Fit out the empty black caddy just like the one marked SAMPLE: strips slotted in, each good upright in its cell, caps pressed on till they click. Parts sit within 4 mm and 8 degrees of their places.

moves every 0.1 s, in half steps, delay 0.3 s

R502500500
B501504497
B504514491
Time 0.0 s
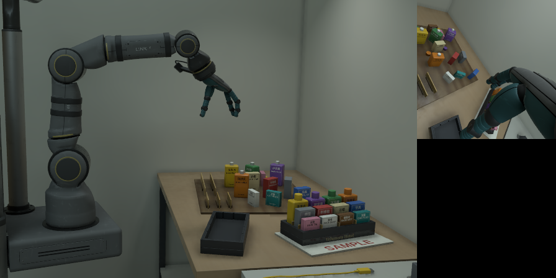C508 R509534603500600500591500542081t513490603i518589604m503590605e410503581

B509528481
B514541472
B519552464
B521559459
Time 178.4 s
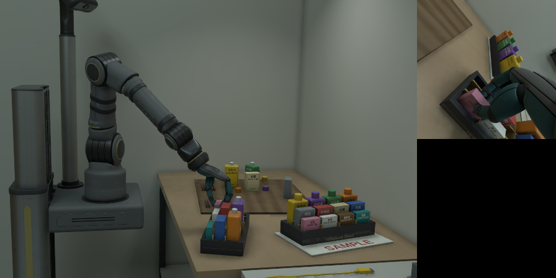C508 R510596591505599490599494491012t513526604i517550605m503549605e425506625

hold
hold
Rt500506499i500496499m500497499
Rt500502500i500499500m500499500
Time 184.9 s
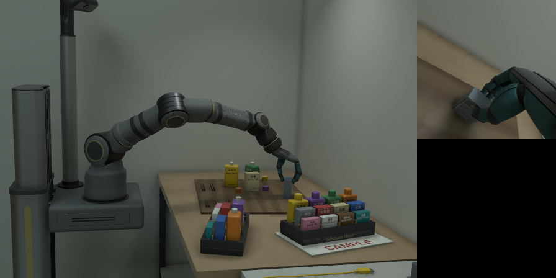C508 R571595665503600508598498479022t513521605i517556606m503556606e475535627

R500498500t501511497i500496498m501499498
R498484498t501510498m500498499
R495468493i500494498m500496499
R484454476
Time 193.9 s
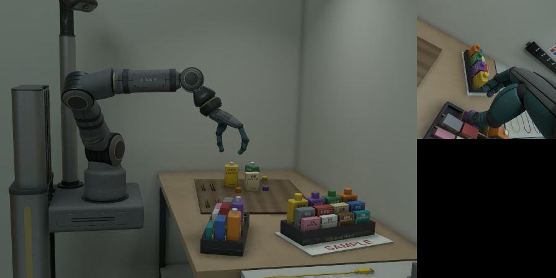C508 R518551595506600506592496462042t513512604i517567606m503566606e413518603

R529404686505556481500
R534444709508554483500
R534486723512552484500
R532530726512552486500
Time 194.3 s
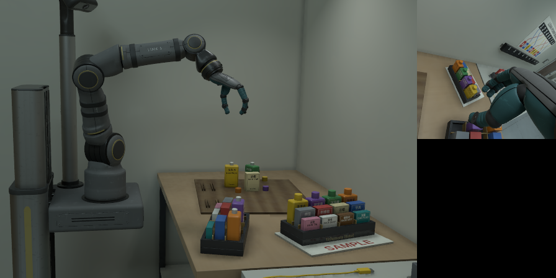C508 R522528618518598503574488434042t513512604i517567606m503566606e417506623

R527572716512550488500
R521606699513548492500e577520624
R511628676514546496500e578532606
R501640647514546500500e579540588
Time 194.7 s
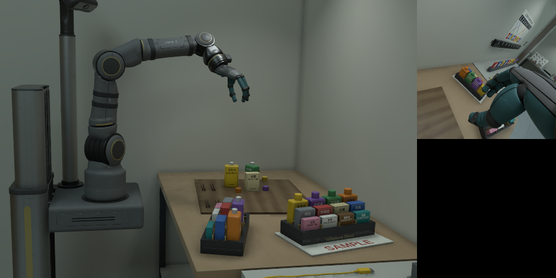C508 R527530657528596502549488414042t513512604i517567606m503566606e428503647

R491640622513542504500e573542574
R484630597511538505500e563542562
R481614576509534505500e554540549
R481592553507528505500e542534536
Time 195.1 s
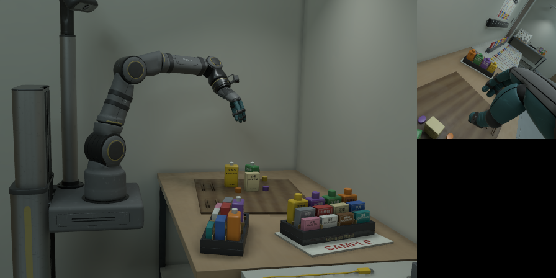C508 R528552685529596501524494403042t513512604i517567606m503566606e441509664

R485566535505520503500e530526524
R488538518503512504500
R495516507
hold
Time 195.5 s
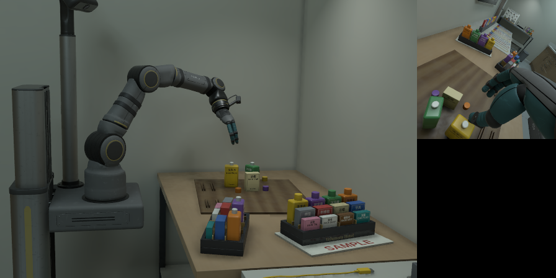C508 R525569695527596500508498400042t513512604i517567606m503566606e448514670

hold
hold
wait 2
R499498496
hold
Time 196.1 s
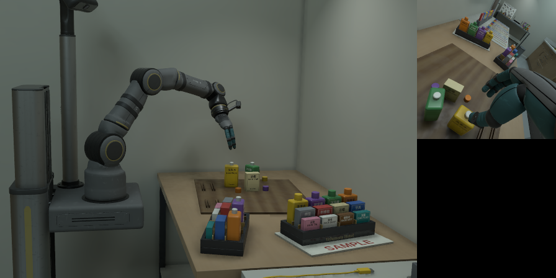C508 R524572697526597500504498400042t513512604i517567606m503566606e450516672

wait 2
R502528498
R502556498
R502576498
R502568498
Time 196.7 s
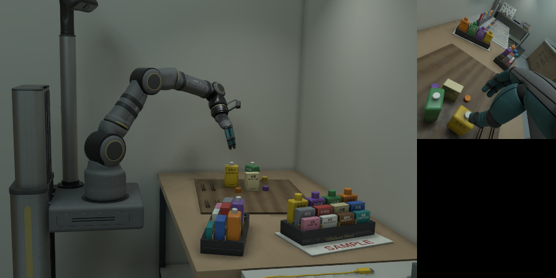C508 R524572697526597500504498400042t513512604i517567606m503566606e450516671

R500546498
hold
hold
hold
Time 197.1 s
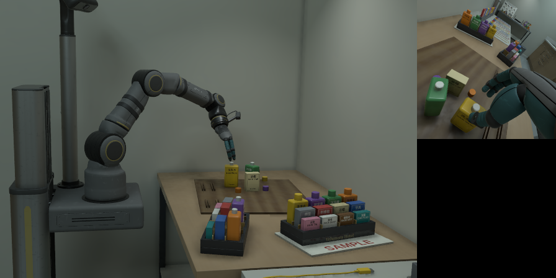C508 R524584696526597499504498400042t513512604i517567606m503566606e452518673

hold
R502508498500500498500
R502518498
R500526498
R500524498
R500522498
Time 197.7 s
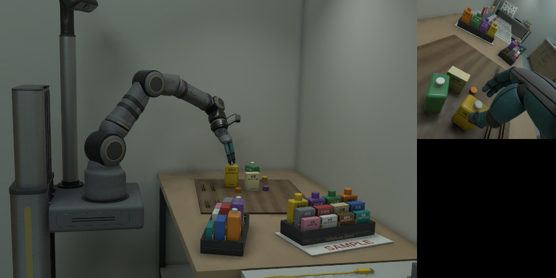C508 R524586696526596500504498400042t513512604i517567606m503566606e452518673

R502520498
R502514498
hold
hold
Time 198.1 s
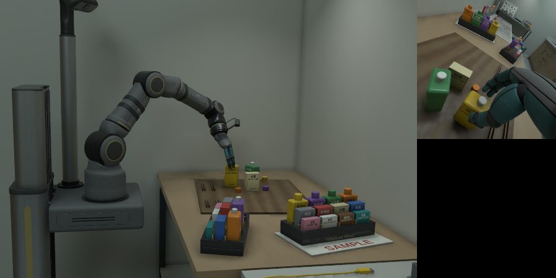C508 R524590696527596499504498400042t513512604i517567606m503566606e453519674

hold
Rt500504500i500497500m500497500
Rt500506500i500495500m500495500
Ri500494500m500494500
Rt500505500i500494500m500494500
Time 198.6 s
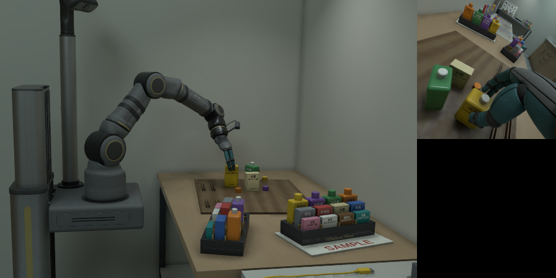C508 R524591696527596499504498400042t513512604i517567606m503566606e453520674

Rt500504500i500494500m500494500
Rt500501500i500494500m500494500
Rt500503499i500497499m500499499
Rt500508498i500496498m500499498
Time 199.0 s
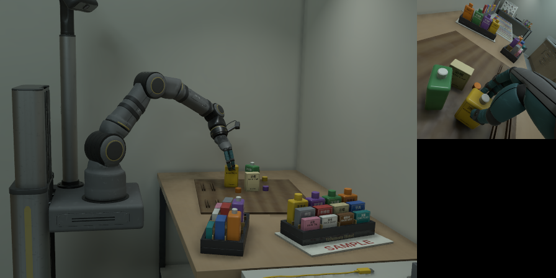C508 R524591696527596499504498400029t513518605i517560606m503560606e453520674

Rt501514497i500494498m500498498
Ri500493498
R500496498m500496499
R500484498i500492498
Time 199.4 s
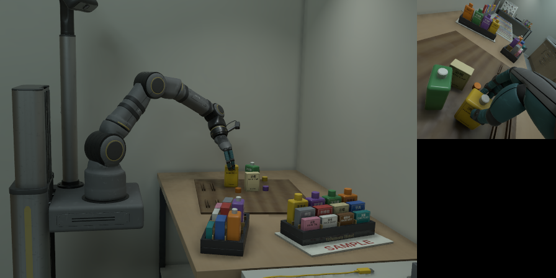C508 R524592696527596499504498400027t513519604i517558605m503559605e453520674

R500466498
R500442498
R502422498
R502402500
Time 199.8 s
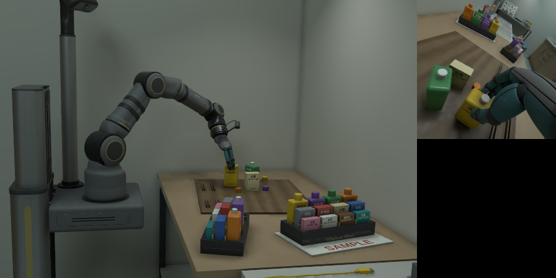C508 R524590696526596499504498400027t513519604i518558605m503558605e452519674

R503394493500496500500
R516418469500484500500
R534452439500470500500
R546484413500460500500
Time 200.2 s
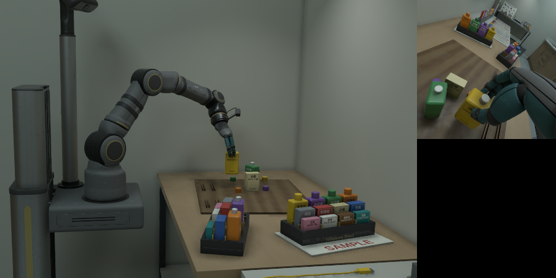C508 R524577696527596499504498400027t513519604i518558605m503558605e451517672

R548496398500454500500
R545502389500454500500
R541504381500454500500
R538506373500454500500
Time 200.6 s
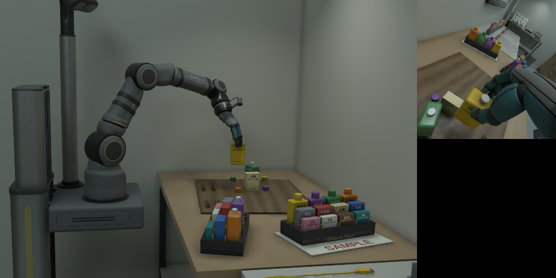C508 R531569685526596505525498403027t513519604i518558605m503558605e446511663

R534506368500456498500
R525506365500456498500
R519508364500458498500
R511508365500460500500
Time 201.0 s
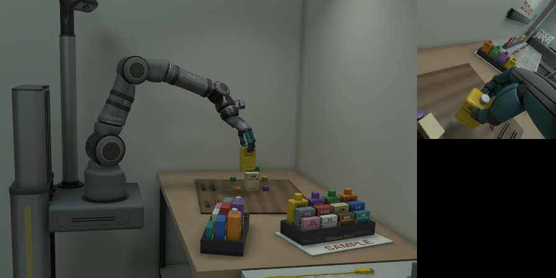C508 R537570664523596512550498413027t513519604i518558605m503558605e440506653

R507508364500460500500
R499508365500460500500
R492510364500460500500
R483510365500460500500
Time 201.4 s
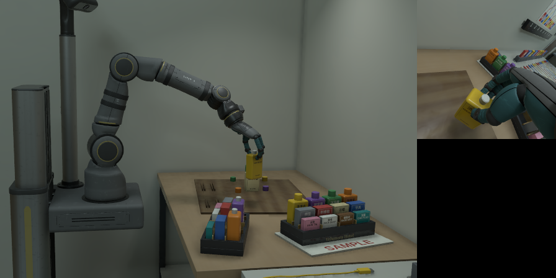C508 R540572644521596517567498426027t513519604i518558605m503558605e436505648

R477512366498460500500
R469512369498456498500
R466514376500454498500
R461514384500454498500
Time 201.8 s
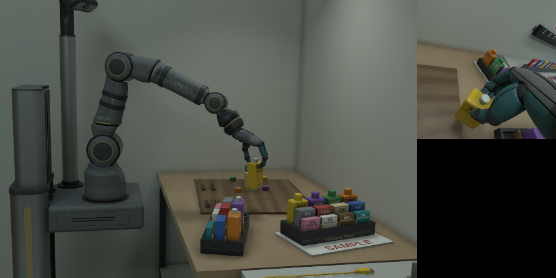C508 R538573621516596522583499444027t513519604i518558605m503558605e435504643

R461516399500454498500
R464520416500460498500
R469522436500466498500
R478518461500478500500
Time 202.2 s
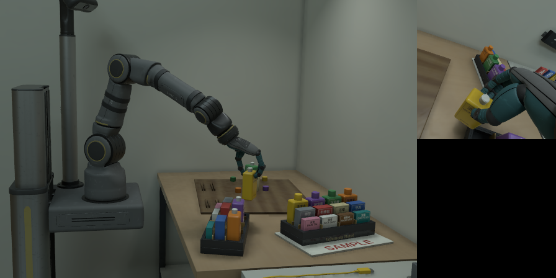C508 R531576600510596525594498466027t513519604i518558605m503558605e439506636

hold
hold
hold
hold
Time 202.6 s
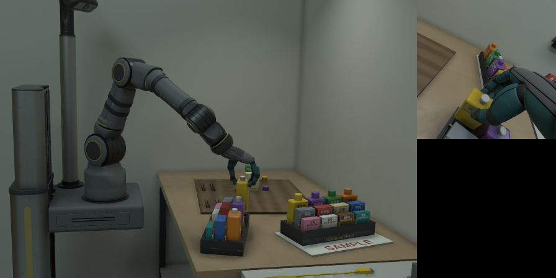C508 R526579589506596526599498485027t513519604i518558605m503558605e443509629

hold
R502500502
R503500504
hold
R500500502
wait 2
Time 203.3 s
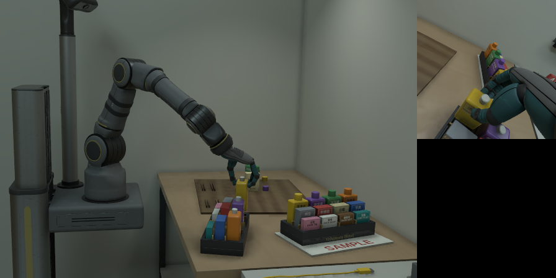C508 R526580589506596526599498485027t513519604i518558605m503558605e444509629

R497502496500498502500
R495506493
R495508493498498502500
R497510496
R498514498
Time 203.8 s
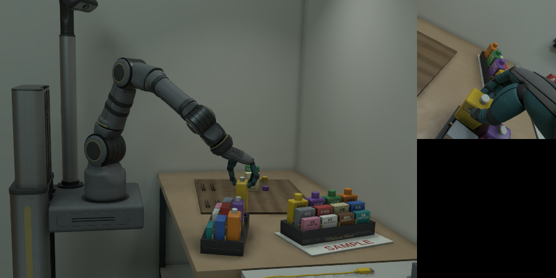C508 R526580589506596526599498486027t513519604i518558605m503558605e444509628

R498518498
R498520498
R500520498
R500514500
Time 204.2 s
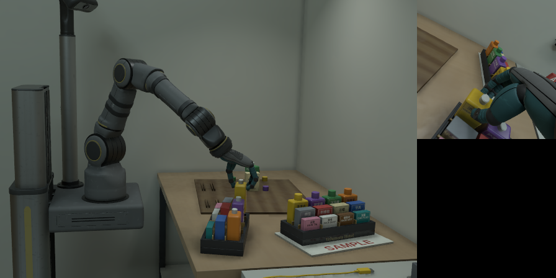C508 R525582589505597526599499486027t513519604i518558605m503558605e444509628

hold
hold
hold
R500506500
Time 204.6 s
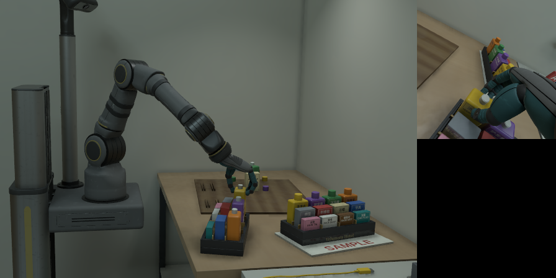C508 R525585588505597526599499486027t513519604i518558605m503558605e445510627

R502514500
R502522500
R502520502
R500514502
